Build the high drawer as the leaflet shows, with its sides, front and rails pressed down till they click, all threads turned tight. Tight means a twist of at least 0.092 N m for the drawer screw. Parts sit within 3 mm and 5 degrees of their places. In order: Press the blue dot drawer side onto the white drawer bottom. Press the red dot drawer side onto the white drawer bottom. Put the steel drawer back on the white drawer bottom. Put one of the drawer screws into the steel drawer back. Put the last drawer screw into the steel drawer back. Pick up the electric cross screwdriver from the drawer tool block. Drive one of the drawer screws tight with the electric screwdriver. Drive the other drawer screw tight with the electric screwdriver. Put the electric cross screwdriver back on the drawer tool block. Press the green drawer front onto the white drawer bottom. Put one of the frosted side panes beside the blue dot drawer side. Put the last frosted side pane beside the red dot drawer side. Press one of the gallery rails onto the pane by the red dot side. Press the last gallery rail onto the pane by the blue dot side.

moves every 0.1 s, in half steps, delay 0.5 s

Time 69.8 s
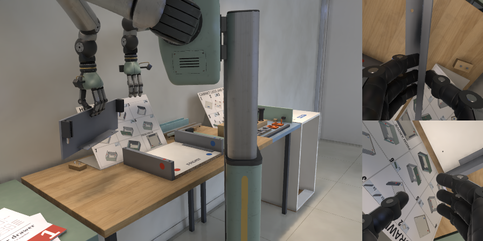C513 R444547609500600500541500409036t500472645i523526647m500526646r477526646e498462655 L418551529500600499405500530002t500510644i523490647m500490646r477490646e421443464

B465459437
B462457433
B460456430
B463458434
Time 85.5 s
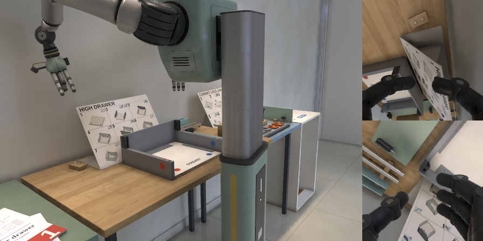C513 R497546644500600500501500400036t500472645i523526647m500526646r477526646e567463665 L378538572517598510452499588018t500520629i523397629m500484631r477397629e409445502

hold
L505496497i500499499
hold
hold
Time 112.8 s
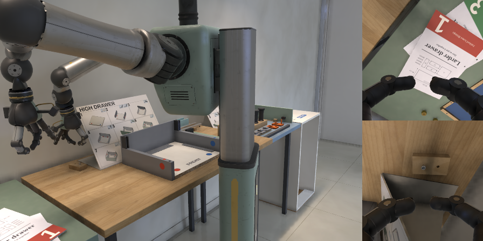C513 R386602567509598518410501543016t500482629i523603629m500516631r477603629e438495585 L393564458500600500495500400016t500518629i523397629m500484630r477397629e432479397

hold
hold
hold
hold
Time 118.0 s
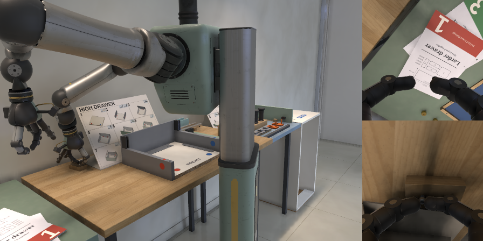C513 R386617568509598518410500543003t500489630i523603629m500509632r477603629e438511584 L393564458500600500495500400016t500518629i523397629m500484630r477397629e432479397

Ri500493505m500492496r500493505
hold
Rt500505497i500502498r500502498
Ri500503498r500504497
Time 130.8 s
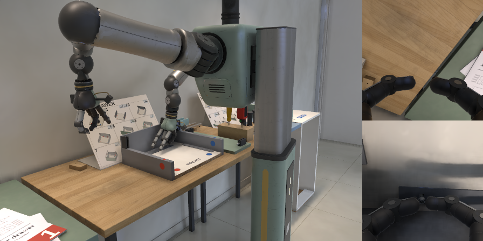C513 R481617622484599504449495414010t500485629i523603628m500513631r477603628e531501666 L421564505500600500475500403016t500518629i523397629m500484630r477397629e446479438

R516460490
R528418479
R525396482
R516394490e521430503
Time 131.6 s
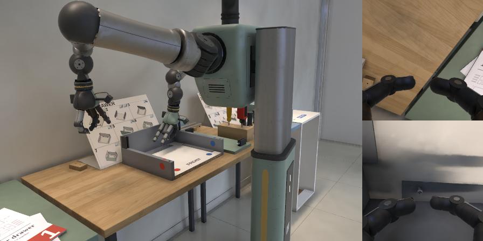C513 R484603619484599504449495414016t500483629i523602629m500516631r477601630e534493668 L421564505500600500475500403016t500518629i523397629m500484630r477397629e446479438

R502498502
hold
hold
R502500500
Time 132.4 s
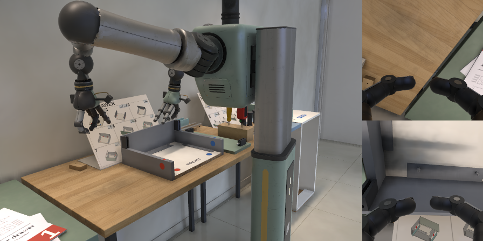C513 R486583619484599504449495414016t500483629i523602629m500516631r477601630e539480667 L421564505500600500475500403016t500518629i523397629m500484630r477397629e446479438

R502498500t500497503i500499501m500502502r500500499
Rt500486512i500492506m500514511r500494505
Rt500467518i500482512m500535517r500488509
Rt500453515i500475515m500548514r500482511
Rt500456507i500478512m500544505r500480510
Rt500467500m500527499r500486506
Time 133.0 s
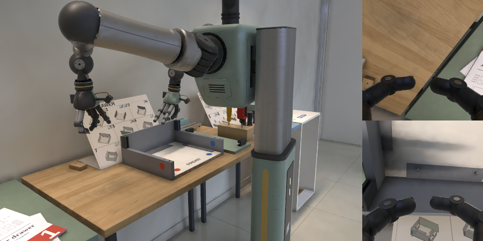C513 R486584618484599504449495414016t500483629i523602629m500516631r477601630e538480667 L421564505500600500475500403016t500518629i523397629m500484630r477397629e446479438

Rm500513498
Rt500491498
hold
R502494500t500502499i500496500m500496500r500497500
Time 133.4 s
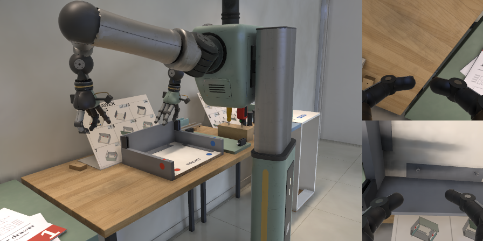C513 R485583618484599504449495414086t500450647i523584642m500554649r477584643e538480667 L421564505500600500475500403016t500518629i523397629m500484630r477397629e446479438

R502486500t500506499i500493500m500492500r500493500
R502484502t500510500i500490500m500489500r500490500
R502490502t500510500i500489500m500489500r500489500
Rt500510500i500489500m500489500r500489500
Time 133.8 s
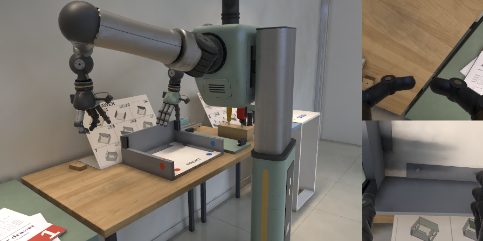C513 R485583618484599504449495414126t500426646i523574646m500574647r477574647e538480667 L421564505500600500475500403016t500518629i523397629m500484630r477397629e446479438

Rt500508500i500489500m500489500r500489500
Rt500506500i500489500m500489500r500489500
Rt500506500i500488500m500489500r500489500
R504498499t500506499i500488500m500489500r500489500
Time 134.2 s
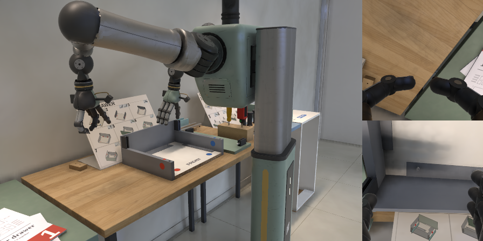C513 R485581618484599504449495414115t500432645i523565647m500564647r477565647e539479667 L421564505500600500475500403016t500518629i523397629m500484630r477397629e446479438

R504490499t500508499i500489500m500490500r500489500e500492500 L502490500e497492503
R502480500t500508499i500495500m500496500r500496500e500480500 L502478500e497480503
R502468500t500509500i500496500m500496500r500496500e498468498 L504466501e499466504
R502458500t500510500e500460500 L504456501e499460504
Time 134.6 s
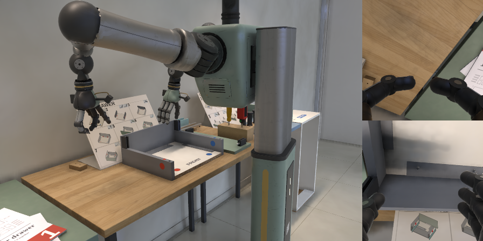C513 R485581618484599504449495414093t500441646i523552647m500552647r477552647e539479667 L421564505500600500475500403016t500518629i523397629m500484630r477397629e446479438

R502450500t500501500e502456500 L502450500e499456504
R504454501t500503500i500496500m500496500r500495500e502460502 L502456500e498460502
R502460502t500499500i500499500m500499500r500499500e500464500 L502460502e497460505
R502460500t500504500e500464500 L502458502e497460505
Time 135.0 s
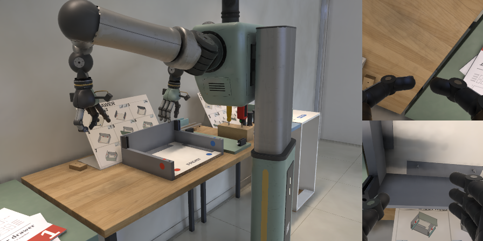C513 R485578618484599504449495414076t500449645i523542647m500542647r477542647e539475667 L421561505500600500475500403016t500518629i523397629m500484630r477397629e446475438

R502462500t500502500r500500499e498466500 L502462500e497464503
R502460500t500505500i500499500m500498500r500498500e498462500 L504460499e497462503
R502458500t500508499i500497499m500496499r500496499e498458500 L504458499e497456503
R504456499t500501500i500501500m500501500r500501500e500458500 L502454500e497454505
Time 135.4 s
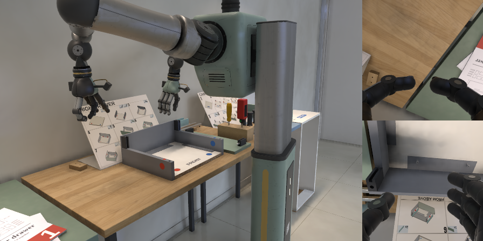C513 R486568618484599504449495414068t500454645i523539647m500539647r477539647e540465667 L421551505500600500475500403016t500518629i523397629m500484630r477397629e447466438

R504456501t500501500i500501500m500502500r500501500e500458500 L502454502e497456505
R502460502i500503500r500503500e498460500 L504460501e497458505
R502458500e498460500 L504458499e497458503
R502456500i500501500e498458500 L502454500e498454502
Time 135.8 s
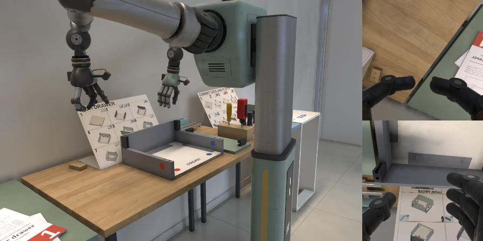C513 R485560618484599504449495414065t500456645i523539647m500539647r477538647e540457667 L421543505500600500475500403016t500518629i523397629m500484630r477397629e447458437

R502456500e500456500 L502454500e499454504
R502462500e498462500 L502460502e497460505
R504472499e496470501 L504472501e495464505
Re496482501 Le495476505
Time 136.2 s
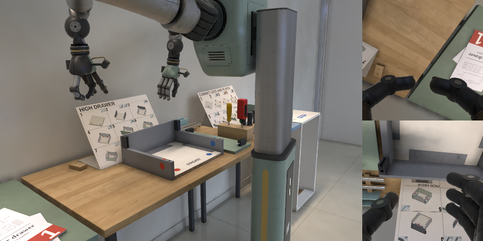C513 R485550618484599504449495414063t500459645i523539646m500539647r477539647e540448667 L421534505500600500475500403016t500518629i523397629m500484630r477397629e447448437

L502496500
R502498502
hold
hold
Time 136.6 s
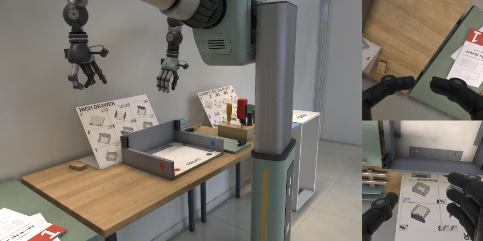C513 R485542618484599504449495414063t500459645i523540646m500539647r477540646e539439667 L421525505500600500475500403016t500518629i523397629m500484630r477397629e447440438

hold
B498504497
B495512489
L503498497 B491524479
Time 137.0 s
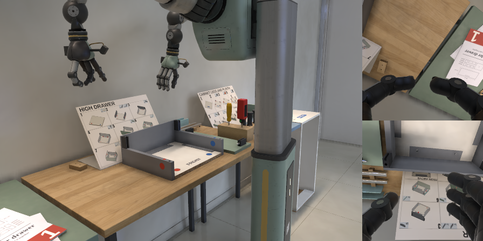C513 R485541618484599504449495414063t500459645i523540646m500539647r477540646e539438667 L421524505500600500475500403016t500518629i523397629m500484630r477397629e446439438

B487535469
B483544461
B481552455
B479557450
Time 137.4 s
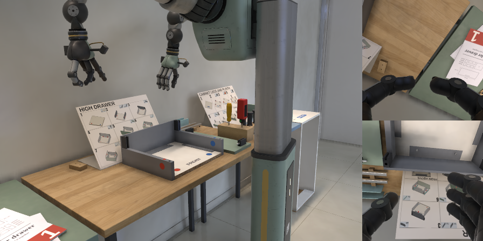C513 R486541618484599503448495415063t500459645i523540646m500539647r477540646e541438665 L421524505500600500474500403016t500518629i523397629m500484630r477397629e445439437

B478560446
B479559447
B480559448
B480556451
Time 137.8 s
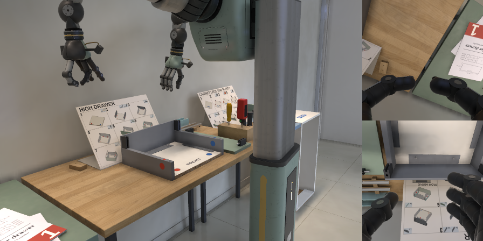C513 R492541608485599505440495420063t500459645i523540646m500539647r477540646e552438647 L416524502500600500464500407016t500518629i523397629m500484630r477397629e432439431

B482549456
B485540464
B488532471
B492520482
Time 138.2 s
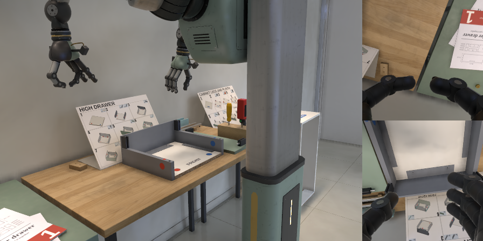C513 R500541590486599508428495431063t500459645i523540646m500539647r477540646e566438619 L408524498500600500450500413016t500518629i523397629m500484630r477397629e412439426

B496510491
hold
hold
hold
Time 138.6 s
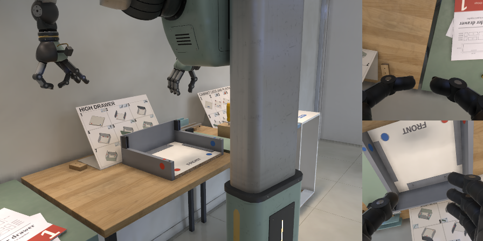C513 R503541575487599510420495440063t500459645i523540646m500539647r477540646e572438599 L400524495500600501439501420016t500518629i523397629m500484630r477397629e397438424

hold
hold
R537506537499496498500
R576516578498494497500
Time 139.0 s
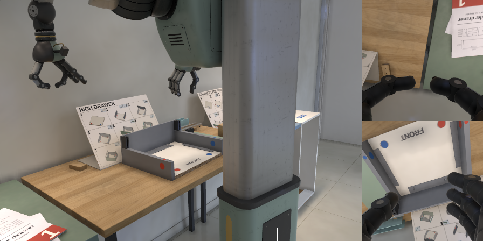C513 R504541573487599510418495442063t500459645i523540646m500539647r477540646e573439596 L399524496500600500437500422016t500518629i523397629m500484630r477397629e395438424

R596520598498494497500e619524489
R596520598498492497500
R589518593496492495500
R587518590498492494500e577540480
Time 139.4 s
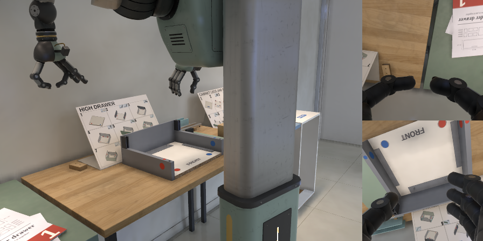C513 R504541574487599509419495442063t500459645i523540646m500539647r477540646e577439596 L399524495500600500438500422016t500518629i523397629m500484630r477397629e395439424

R585518591499492496500e564538479
R584518590499492496500e544522482
R589518593498492494500e534510485
R589518593498492494500
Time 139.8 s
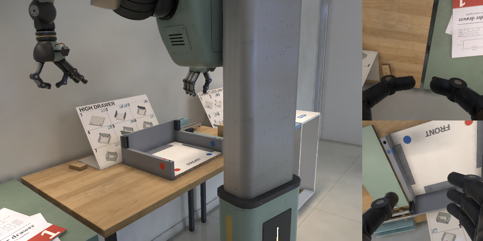C513 R524546595489599506422496437063t500459645i523540646m500539647r477540646e601445592 L400524496500600500437500422016t500518629i523397629m500484630r477397629e395439424

R585516591499492496500
R585516591501492494500 L502498499
R587518590501492494500
R584518590499492496500
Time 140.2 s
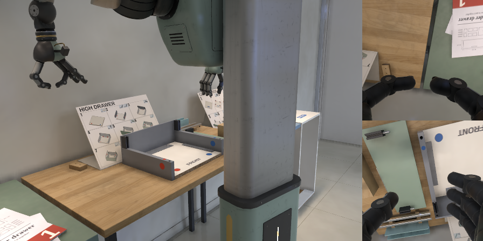C513 R543550615493600503426497433063t500459645i523540646m500539647r477540646e614451588 L399524496500600500438500422016t500518629i523397629m500484630r477397629e395439424

R579516583499492496500e470516517
R573514575501492494500e464522519
R550510550
R522502523500498497500
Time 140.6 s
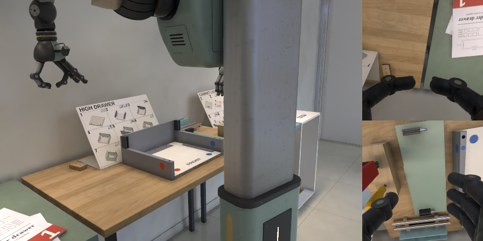C513 R563554635496600501430498428063t500459645i523540646m500539647r477540646e615454587 L400524496500600500438500422016t500518629i523397629m500484630r477397629e395439424

hold
R502496499
hold
R500498497
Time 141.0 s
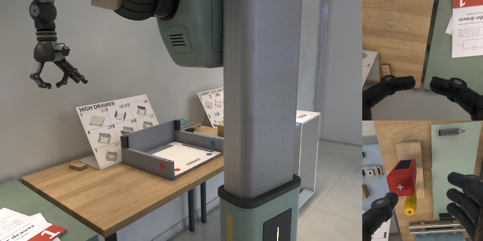C513 R580558653499600500434499425063t500459645i523540646m500539647r477540646e609457591 L399524496500600500438500422016t500518629i523397629m500484630r477397629e395439424

R499502498
R501516504500502500500
R502536509500504500500
R502558506
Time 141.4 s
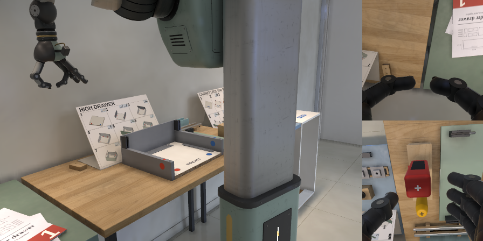C513 R581558655500600500435500424063t500459645i523540646m500539647r477540646e608457591 L399524496500600500438500422016t500518629i523397629m500484630r477397629e395439424

R500574503
R500584500
R500584497
R500566497
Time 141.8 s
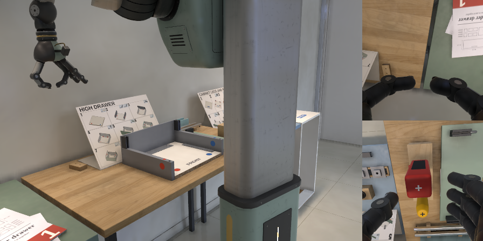C513 R581561656500600500434500425063t500459645i523540646m500539647r477540646e605459592 L400524496500600500438500422016t500518629i523397629m500484630r477397629e395439424

R499548496
R499524496
hold
hold
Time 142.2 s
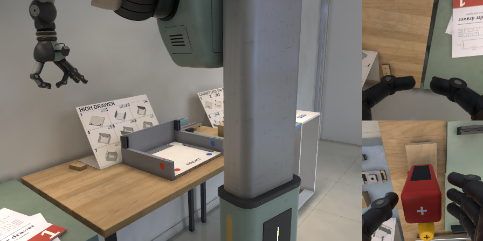C513 R581578657500600499434500425063t500459645i523540646m500539647r477540646e599469594 L399524496500600500438500422016t500518629i523397629m500484630r477397629e395439424

hold
R500498497
hold
hold
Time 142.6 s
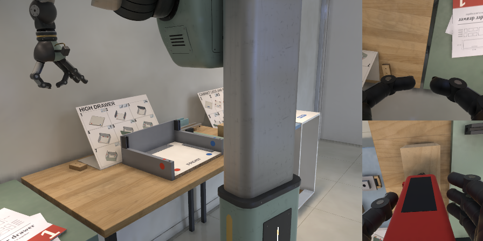C513 R581587657500600500434500425063t500459645i523540646m500539647r477540646e596473595 L399524496500600500438500422016t500518629i523397629m500484630r477397629e395439424

R500496497
hold
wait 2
Rt500504500i500496500m500496500r500497500
Rt500505500i500495500m500495500r500495500
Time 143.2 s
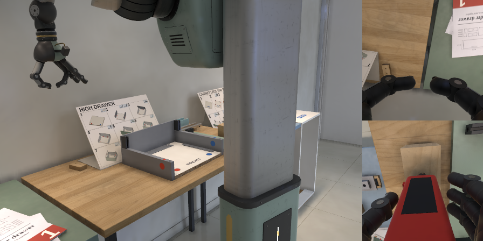C513 R581587657500600500434500425063t500459645i523540646m500539647r477540646e597473595 L399524496500600500438500422016t500518629i523397629m500484630r477397629e395439424

Ri500495500
Rt500505500i500495500m500495500r500495500
Rt500505500i500495500m500495500r500495500
Rt500505500i500495500m500495500r500495500
Rt500505500i500495500m500494500r500495500
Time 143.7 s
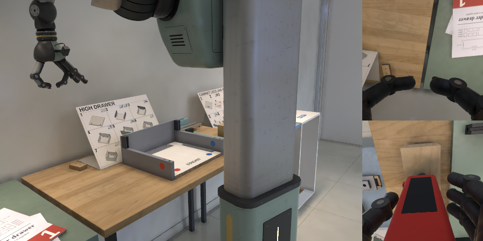C513 R581587657500600500434500425059t500461645i523538646m500537647r477538646e597473595 L399524496500600500438500422016t500518629i523397629m500484630r477397629e395439424

Rt500505500i500495500m500494500r500495500
Rt500505500i500495500m500494500r500495500
Rt500505500i500495500m500494500r500495500
Rt500505500i500495500m500499500r500495500
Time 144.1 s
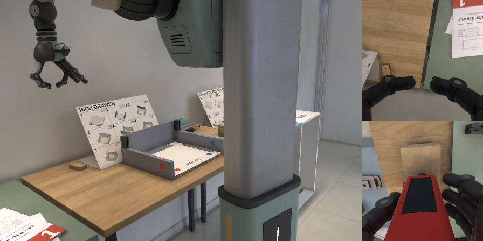C513 R581587657500600500434500425049t500466645i523532647m500532647r477533647e597473595 L399524496500600500438500422016t500518629i523397629m500484630r477397629e395439424

Rt500500499i500499500r500495500
Rm500500499r500495500
Rt500500499r500495500
Rr500495500
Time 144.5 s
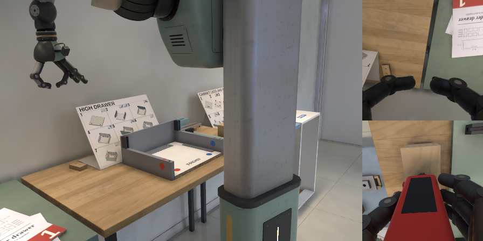C513 R581587657500600500434500425040t500470645i523527647m500527647r477527647e597473595 L399524496500600500438500422016t500518629i523397629m500484630r477397629e395439424

Rt500506499i500496499m500496499r500498499
Rt500517496i500491498m500490498r500493498
Rt500522493i500489497m500488497r500491497
hold
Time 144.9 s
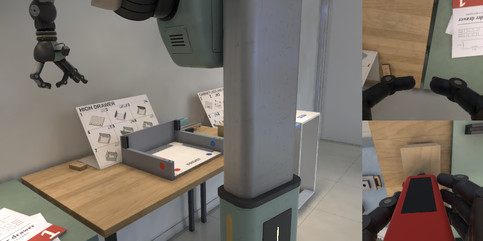C513 R581587657500600500434500425041t500469645i523527647m500527647r477523647e597473595 L399524496500600500438500422016t500518629i523397629m500484630r477397629e395439424

Ri500488497m500488497r500490497
hold
hold
R500462497
R500426497
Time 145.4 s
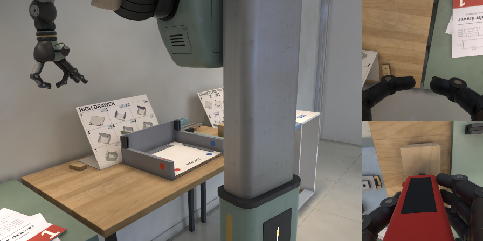C513 R581587657500600500434500425037t500472644i523526646m500526646r477521646e597473595 L399524496500600500438500422016t500518629i523397629m500484630r477397629e395439424

R500410497t500523492i500487496m500486496r500489496
R502410496t500525491i500485496m500485496r500487496
R500408497t500528489i500484495m500483495r500486495
R498418497
R499450496
hold
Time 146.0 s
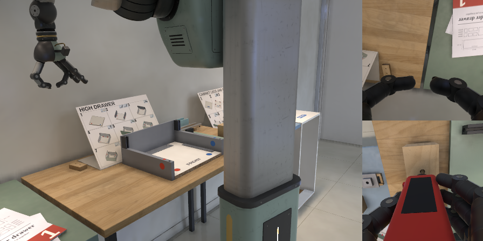C513 R581578657500600500434500425037t500472644i523525647m500526646r477521646e602466594 L399524496500600500438500422016t500518629i523397629m500484630r477397629e395439424

hold
R499496498
B500499500
B501495499
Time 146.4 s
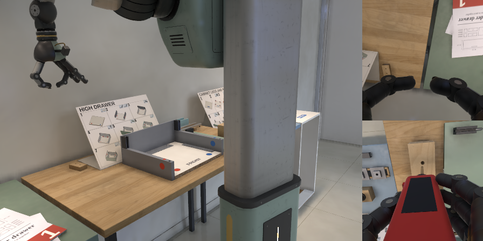C513 R581560657500600500434500425036t500472644i523525646m500526646r477520646e606459592 L400524496500600500438500422016t500518629i523397629m500484630r477397629e395439424

B502490499
B502491499
hold
hold
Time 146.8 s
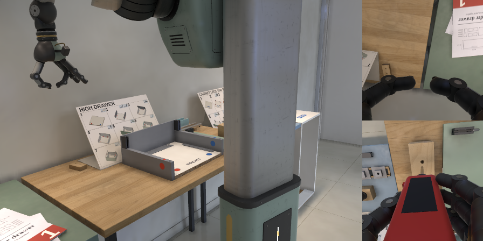C513 R581560657500600500434500425036t500472644i523525646m500526646r477520646e606459592 L400524496500600500438500422016t500518629i523397629m500484630r477397629e395439424

hold
hold
hold
hold
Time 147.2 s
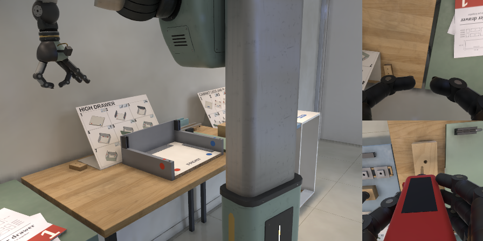C513 R584560659500600500433500425036t500472644i523525646m500526646r477520646e608459594 L402524499500600500437500422016t500518629i523397629m500484630r477397629e397439426

hold
hold
hold
hold
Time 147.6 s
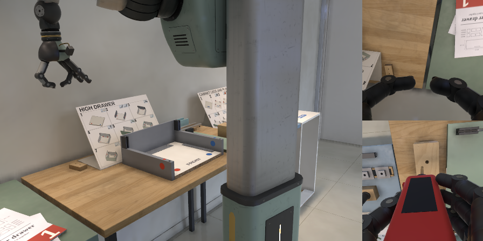C513 R583559659500600500433500425036t500472644i523525646m500526646r477520646e608459594 L401524498500600500437500422016t500518629i523397629m500484630r477397629e397439426

R450496477
R400498460
R378498454
R381500454
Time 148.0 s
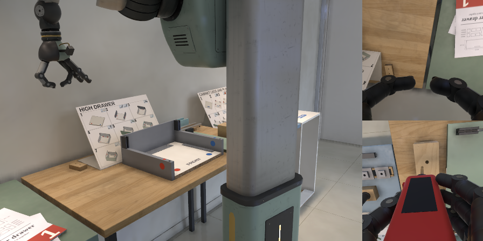C513 R584560659500600500433500426036t500472644i523525646m500526646r477520646e608459594 L402524499500600500437500422016t500518629i523397629m500484630r477397629e397439426

R384500455
R382500453500498500500e436496518
R382500453
R385500453
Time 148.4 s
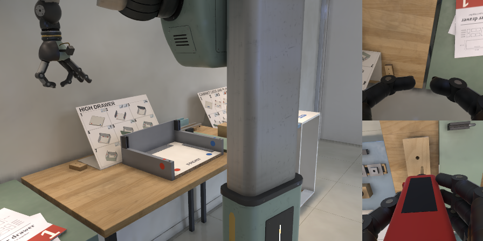C513 R570560654500600500433500426036t500472644i523525646m500526646r477520646e605459596 L402524499500600500437500422016t500518629i523397629m500484630r477397629e397439426

R382500453
R386500455
R382500456
R385502456e400508497
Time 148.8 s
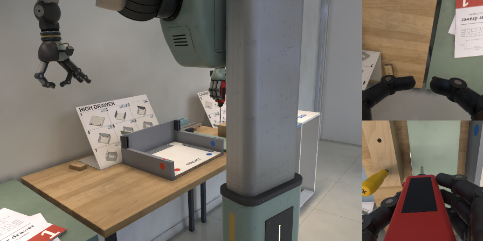C513 R544562645501600500434500425036t500472644i523525646m500526646r477520646e592459599 L402524499500600500437500422016t500518629i523397629m500484630r477397629e397439426

R382500456e392504493
R384500455
R390504457
R400512460500498503500
